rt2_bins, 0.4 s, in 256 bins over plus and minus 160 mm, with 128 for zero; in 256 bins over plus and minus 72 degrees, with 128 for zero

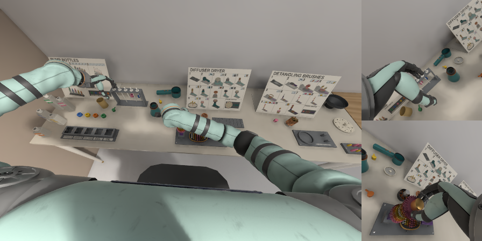R 400 22 226, 1 0 -100, 90 -44 1, 32, tips 12 17 104, 20 60 105, 5 62 105. L 471 379 337, -1 -19 -98, -99 11 -1, 61, tips 13 -3 105, 18 -76 105, 3 -76 105. Base. Camera 62 7 773, 52 3 -85, 7 -100 0

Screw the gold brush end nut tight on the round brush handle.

0 128 128 128 128 128 192 154 128 128 128 128 128 128 128 128 128 128 128 128 128 128 128 63 128 128 128 128 128 128 128 128 128 128 128 128
